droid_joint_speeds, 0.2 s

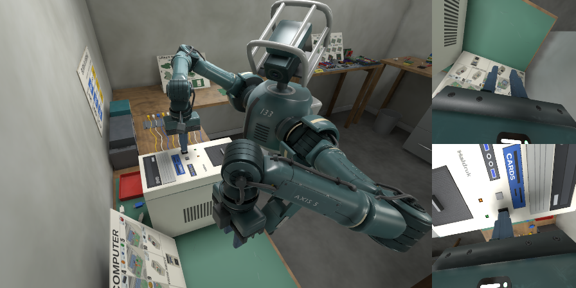R joints 122 10 -101 88 -59 87 -15, 413 18 299, 0 -1 -100, 100 -2 0, 0. L joints 127 70 -103 99 106 -110 38, 400 390 326, 0 0 -100, -14 99 0, 27. Torso joints 339. Base. Camera 534 601 759, -30 -74 -60, -93 37 2

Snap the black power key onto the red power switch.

[0.13, 0.12, 0.09, 0.06, 0.10, 0.14, -0.01, 0.64, 0.01, 0.00, 0.00, 0.01, 0.00, -0.01, 0.01, 0.40, 0.001, 0.000, 0.000, 0.00]
